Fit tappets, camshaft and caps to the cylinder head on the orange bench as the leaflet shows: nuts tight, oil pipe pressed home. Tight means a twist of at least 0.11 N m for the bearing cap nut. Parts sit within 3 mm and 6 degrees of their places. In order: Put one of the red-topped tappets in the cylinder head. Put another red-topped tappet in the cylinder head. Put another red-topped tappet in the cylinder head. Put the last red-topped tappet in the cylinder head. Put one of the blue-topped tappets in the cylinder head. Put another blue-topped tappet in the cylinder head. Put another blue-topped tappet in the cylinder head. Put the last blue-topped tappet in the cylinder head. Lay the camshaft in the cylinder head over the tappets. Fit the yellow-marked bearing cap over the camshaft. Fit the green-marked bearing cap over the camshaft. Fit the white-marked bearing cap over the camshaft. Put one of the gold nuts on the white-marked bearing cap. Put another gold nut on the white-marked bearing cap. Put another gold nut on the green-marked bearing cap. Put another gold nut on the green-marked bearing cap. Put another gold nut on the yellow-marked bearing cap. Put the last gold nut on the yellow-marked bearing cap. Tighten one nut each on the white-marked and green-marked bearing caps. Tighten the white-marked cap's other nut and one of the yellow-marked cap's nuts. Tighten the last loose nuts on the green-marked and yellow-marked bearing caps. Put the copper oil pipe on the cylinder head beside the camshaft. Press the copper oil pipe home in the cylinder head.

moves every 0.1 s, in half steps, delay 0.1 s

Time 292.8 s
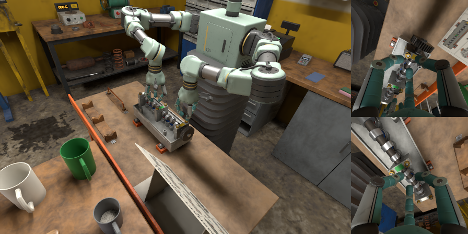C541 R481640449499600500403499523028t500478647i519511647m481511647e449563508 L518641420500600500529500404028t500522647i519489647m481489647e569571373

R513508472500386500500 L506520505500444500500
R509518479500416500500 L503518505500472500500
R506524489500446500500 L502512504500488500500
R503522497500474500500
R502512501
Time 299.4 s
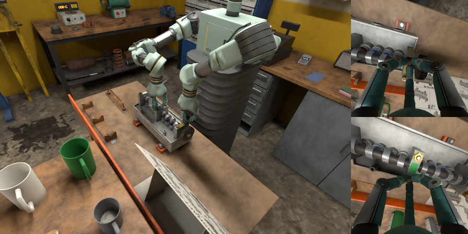C541 R483650444501600500545500411009t500488647i511506647m489506647e455605507 L519650420500600500599500488009t500513646i511494647m489495647e557544384

R500496503500480500500t500497500i502501500m498501500e490474500 L500494503500478500500t500502500i502499500m498499500e511524486
R502496501500450500500t500496500i503501499m497502499e481448498 L502496504500452500500t500503499i502498499m497498499e517542475
R502496501500412500500t500494499i505502499m495503499e480434497 L502498504500414500500t500505499i505497499m495497499
R502496501500380500500t500496500 L503498503500378500500t500505500m495497500
R502498501500362500500i503502500 L502498501498360499500t500503500
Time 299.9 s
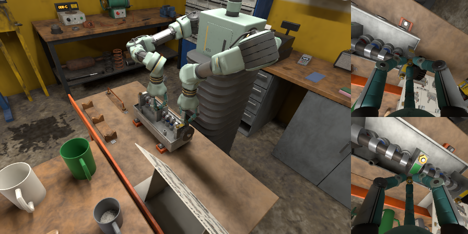C541 R483650444500600501572500431020t500482646i515508646m485509646e452596507 L518649420500600500598500521019t500519646i515491646m485492646e560551380

R502498504498356499500 L502498501498354499500
R502496504498354499500m500500501 L503498503500354500500t500499500
R502496504498354499500 L503498503499354502500
R500496503500354500500 L503498503499354502500
R502498501500354500500 L503498503500354500500
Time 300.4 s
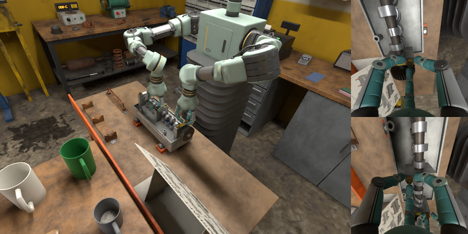C541 R483650444500600500596500528024t500480647i517510646m483510647e450585506 L519649420500600500530500595023t500520646i517490646m483491646e563558377

R502498501500354500500 L500498503500354500500
R502498501500354500500 L500498503500354500500
R500496503500354500500 L500498503498354499500
R502496504498354499500 L500496503498354499500
R502496504498354499500 L502496504497354500500
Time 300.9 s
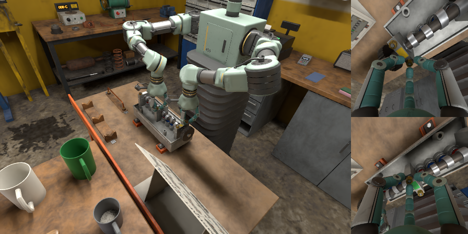C541 R483650444500600501523499597023t500480647i517510646m483510647e450576504 L519649420500600501431500572023t500519646i517490646m483490646e566567374

R502498504498354499500 L503498503499354502500
R502498501500354500500e503480493 L503498503499352502500
R502496501500354500500 L502498501500354500500
R502496501500356500500 L500496503500356500500e507536498
R500496503500358500500 L500498503500358500500
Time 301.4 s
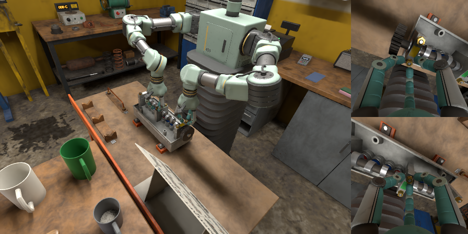C541 R483650444500600500426500567023t500480647i517510646m483510647e451570503 L519649420500600500403500475023t500519646i517490646m483490646e569575373

R500498503498358499500 L500498503498358499500
R500498503498356499500 L502498504498356499500e506538499
R500498503500354500500 L500498503498354499500
R500496503500354500500 L500496503500354500500
R502496504500354500500 L502498501500354500500
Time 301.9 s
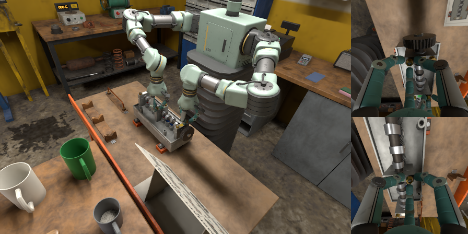C541 R483650444500600500405500469023t500480647i517510646m483510647e452563501 L519649420500600500474500404023t500519646i517490646m483490646e570584373

R500496503500374500500 L502498501500376500500
R502498501500418500500 L503498503498420499500
L502498504498462499500
hold
hold
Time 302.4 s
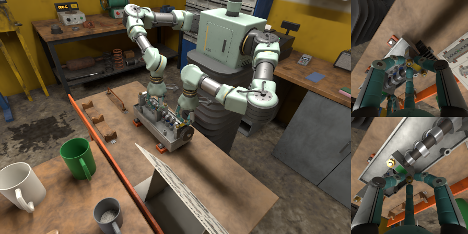C541 R483650444500600500445500417023t500480647i517510646m483510647e453560500 L519649420500600500540500408023t500519646i517490646m483490646e571589374

L500496503
Rt500504500i498499501m504498500 Lt500497500i498501500m503501500
R502496504500498500500t500506500i496498501m505497500 L500496503499498502500t500495500i497502500m504502500
R502496504500496500500t500506500i496498500m505497500 L500498503499496502500m504502500
Rt500506499i494497499m505497499 Lt500495500i497502500m504502500
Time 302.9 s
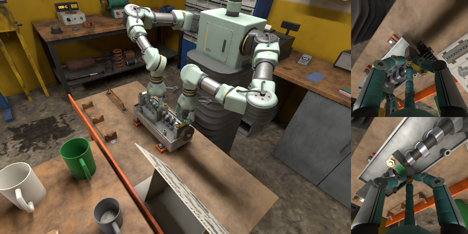C541 R483650444500600500446501416015t500486647i514508647m487508647e453560500 L519649420500600500541500409016t500515646i515491646m486492647e571589374

R500498503498500499500t500506499i494497499m505497499 L500498503500500500500t500495500i496502500m504502500
Rt500501500m501499500 L500498503500504500500t500501500m504502500
R502498501500504500500t500505497i494496496m507496496 Lt500501500i496502501m504503500
Rt500512494i487492492m515492491 L500498503500504500500t500496498i498501499m503502498
R500498503500510500500t500513493i486492491m516491490 L500498503500508500500t500489496i491506495m510506494
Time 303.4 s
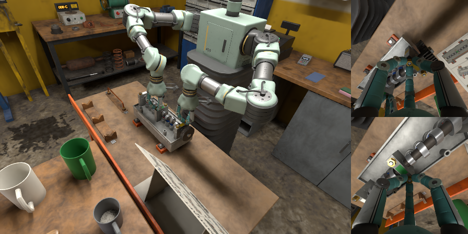C541 R483650444501600500445501416009t500488647i511506646m489506647e453560500 L518649420500600500540500408011t500515647i512493647m489494647e571589374

R500496503500546500500m514492491 L502498501500544500500t500486493i486508490m515508490
R502496501499592502500 L502498504500590500500t500487494
R502496501499628502500m513491492 L502496504500626500500
R500496503499642502500 L502496504500640500500i487509492
R500496503500646500500t500513493i485492490m515490490 L500496503500644500500t500486492i485510490m516509489
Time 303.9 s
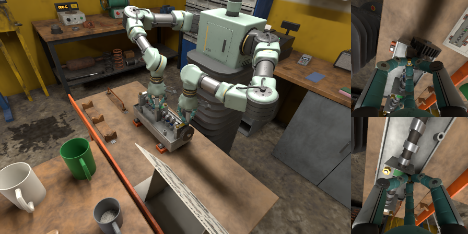C541 R483650444500600500407500464009t500488647i511506646m489506646e452563501 L519650420500600500480500402008t500512647i511493646m490494646e570584373

R500496503500648500500t500515492i483491489m517489489e491536511 L500496503500644500500t500484492i483511489m518510488
R500496503500648500500t500516491i481490487m519488487 L500496503500646500500t500484491i482511488m519510487e490450500
R500496503500648500500i481490488 L500496503501646498500
R500496503500648500500 L502496501501646498500
R500496503500648500500 L502496501500644500500
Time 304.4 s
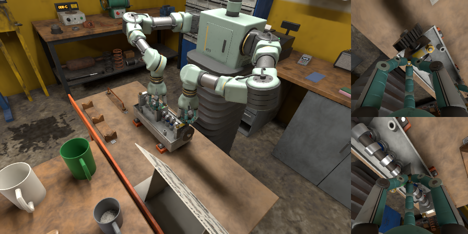C541 R483650444500600500424500565008t500488646i511506646m489506646e450570503 L519650420500600500405500469008t500512646i511493646m490494646e568574374

R500496503502648501500 L502496501502644501500
R500496503502648501500 L502496501502644501500
R500496503502648501500 L500496503500646500500
R502496504499648502500e498548509 L500494503500646500500
R502496504499648502500 L499496502500646500500
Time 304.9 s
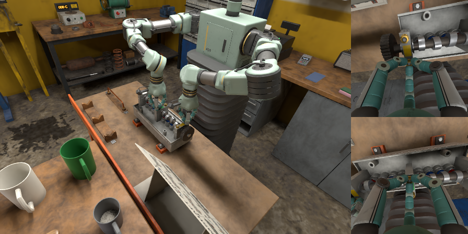C541 R483650444500600501521499598008t500488646i511506646m489506646e450578505 L519650420500600500426500568008t500512646i511493646m490494646e565566375

R502496504500648500500 L499496502500644500500
R502496504500648500500 L499494502500644500500e486458512
R502496504500648500500 L499494502502644501500
R502496504500648500500 L499494502502646501500
R502496504500648500500 L499494502502646501500
